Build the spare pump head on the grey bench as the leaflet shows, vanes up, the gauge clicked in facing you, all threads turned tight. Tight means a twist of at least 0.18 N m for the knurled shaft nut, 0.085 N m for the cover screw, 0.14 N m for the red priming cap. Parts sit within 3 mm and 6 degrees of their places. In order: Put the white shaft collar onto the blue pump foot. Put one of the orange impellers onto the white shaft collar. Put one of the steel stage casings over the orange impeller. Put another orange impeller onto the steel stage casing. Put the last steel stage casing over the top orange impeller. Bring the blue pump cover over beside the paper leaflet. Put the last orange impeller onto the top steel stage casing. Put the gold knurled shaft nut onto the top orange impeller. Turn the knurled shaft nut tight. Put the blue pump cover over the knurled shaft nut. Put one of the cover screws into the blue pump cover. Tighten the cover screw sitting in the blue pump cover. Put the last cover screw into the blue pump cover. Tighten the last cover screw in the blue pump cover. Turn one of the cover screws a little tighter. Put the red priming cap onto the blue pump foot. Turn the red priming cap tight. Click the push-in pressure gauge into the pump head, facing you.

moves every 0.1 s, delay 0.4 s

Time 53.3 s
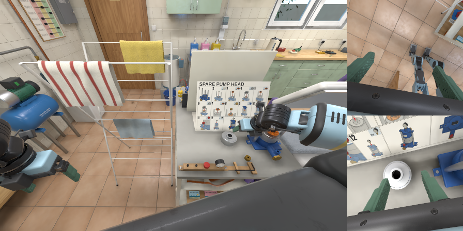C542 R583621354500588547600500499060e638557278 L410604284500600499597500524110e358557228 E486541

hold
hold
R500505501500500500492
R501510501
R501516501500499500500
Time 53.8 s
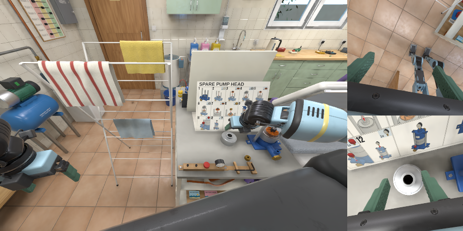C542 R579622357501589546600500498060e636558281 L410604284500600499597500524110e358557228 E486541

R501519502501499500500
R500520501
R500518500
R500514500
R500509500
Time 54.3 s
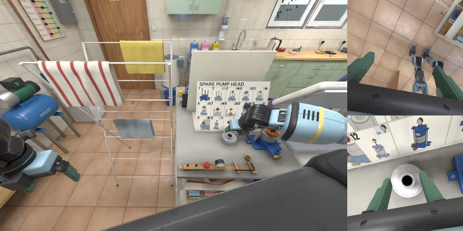C542 R579630358500588547600500499052e635560282 L410604284500600499597500524110e358557228 E486541

R500504500
hold
hold
R500500500500500500460
R500500500500500500460
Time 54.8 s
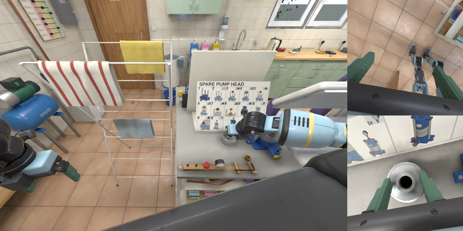C542 R579635357500588547600500499052e634562283 L410604284500600499597500524110e358557228 E486541

R500500500500500500460
R500500500500500500490
R500500500500500500490
R500500500500500500490
hold
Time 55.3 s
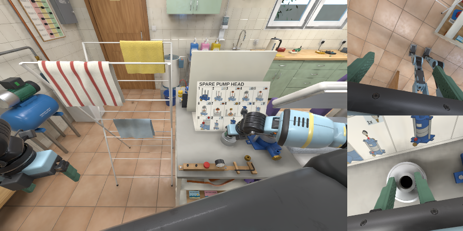C542 R579635357500588547600500499035e634562283 L410604284500600499597500524110e358557228 E486541

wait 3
R500495500
R500489500
R500478500
R500469500
R502462500
R506458499
R513453499
R520450499
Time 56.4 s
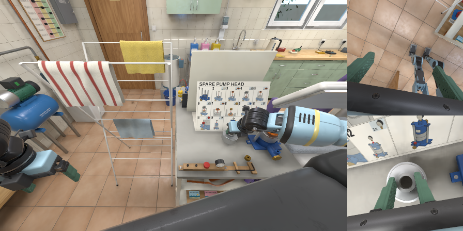C542 R579625358500588547600500499035e636559281 L410604284500600499597500524110e358557228 E486541

R526449498
R531450498
R537460497
R544472497
R551486496e509500473
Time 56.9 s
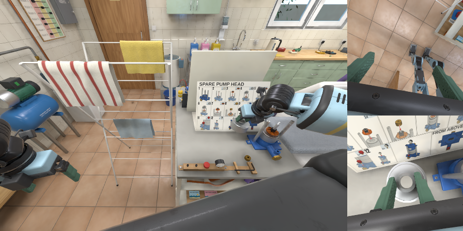C542 R590598357500588547600500499035e640553273 L410604284500600499597500524110e358557228 E486541

R555495496e507503473
R552502496
R545505497
R532515497
R520518498
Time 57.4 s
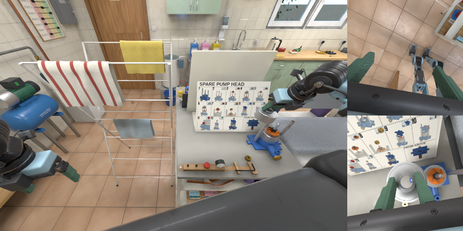C542 R613588354500589546600500499035e644551258 L410604283500600499597500524110e358557228 E486541

R510521499
R504521500
R501516500
R500510500
hold
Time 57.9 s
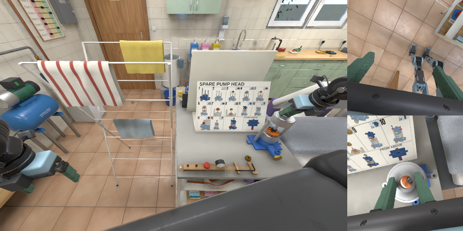C542 R629595353500588547600500499035e645551251 L410604284500600499597500524110e358557228 E486541

hold
hold
hold
R499505500
R499511500
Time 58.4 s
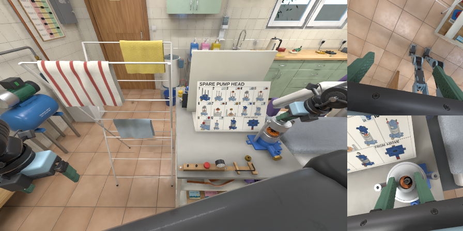C542 R629601353500588547600500499035e645551251 L410604284500600499597500524110e358557228 E486541

R499518500
R499523500
R500522500
R501517499
R500510499
R500506500
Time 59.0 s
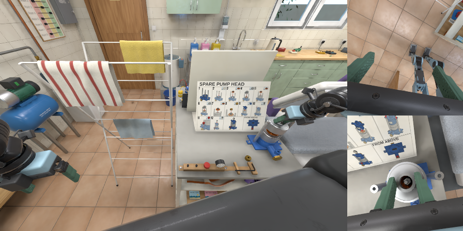C542 R629609353500588547600500499035e645551252 L410604284500600499597500524110e358557228 E486541

hold
R500500500
hold
hold
R500500500500500500510 L493503495500498500500
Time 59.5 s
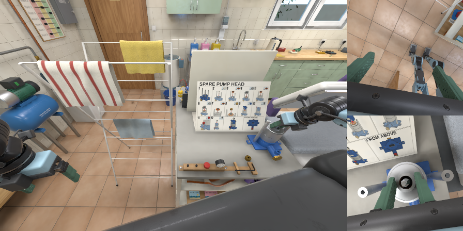C542 R629614353500588547600500499035e645551252 L410604284500600499597500524110e358557228 E486541

R500499500 L485506488500496500500
R500496498 L473511478500492500500
R499492494 L463515470500489500500
R498490484e502501483 L456518465500487500500
R497490473500501500500e502500474 L452519462500486500500
R496499460500504500500e502497462 L450519461500485500500
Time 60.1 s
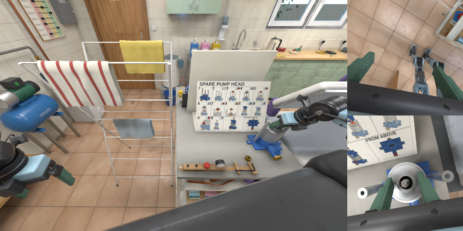C542 R629613353500588547600500499045e645551252 L404606278500600499595500530110e357557218 E486541

R494511450500506500500e500495456 L450519461500485501500
R494522447500509501500e497495456 L452519462500486501500
R494530448500510501500e495496460 L454520463500488500500
R495527454500508500500e494497465 L459517468500491500500
R495521460500506500500e493498470 L466514473500494501500
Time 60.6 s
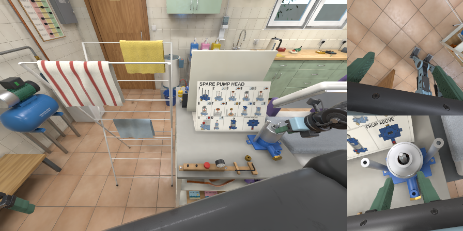C542 R627612336503588548600500494045e646550236 L378617259500600500584500555110e361549185 E486541

R496515472 L478511483499497501500
R498508484 L487505491
R499503493 L494502496500499500500
R500501498
hold
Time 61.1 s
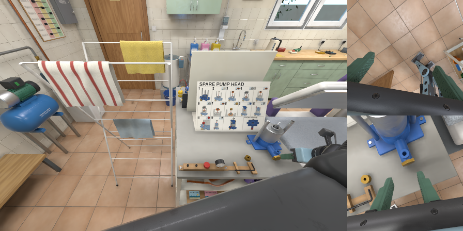C542 R624624313509588547598500481045e643549218 L358626243500600499575500567110e367544172 E486541

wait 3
E508499
E530496
E563492
E595487
E619483
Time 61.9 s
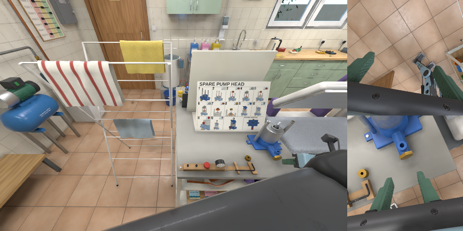C542 R624625311509588547598500481045e642548216 L357626242500600499574500567110e367543171 E486541

E627482
E620483
E597486
E563491
hold
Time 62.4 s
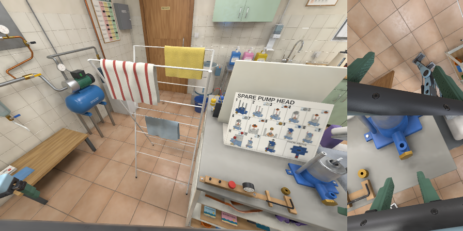C538 R648627242530588537577500437045e619550150 L380628308500600499597500524110e356545241 E514537

hold
hold
hold
hold
hold
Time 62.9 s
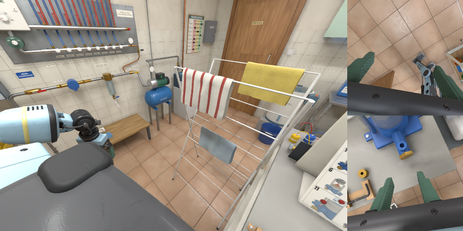C535 R644628190541588524551500414045e585551114 L415629345500600500599500489110e369546290 E534534

hold
B500501499
B501503498
R500500500500501500500 B501506496
B501509495
B502512493
B503515491
B503517489
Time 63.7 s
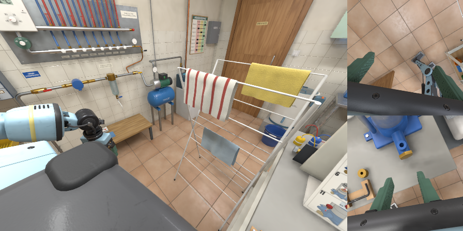C535 R644628189541588524550500413045e584551114 L415629345499600500599500489110e369546291 E534534

B503519488
B504522486
B505524485
B505526483
B505529482
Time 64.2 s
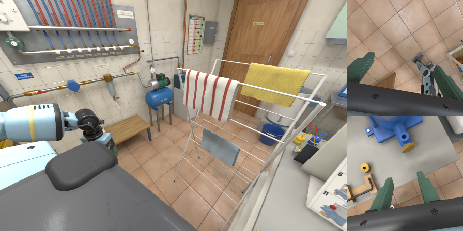C535 R644628189541588524550500413045e583551114 L415629345500600500599500489110e369546292 E534534

B506531481
B506532480
B506533479
B507534478
B507536478
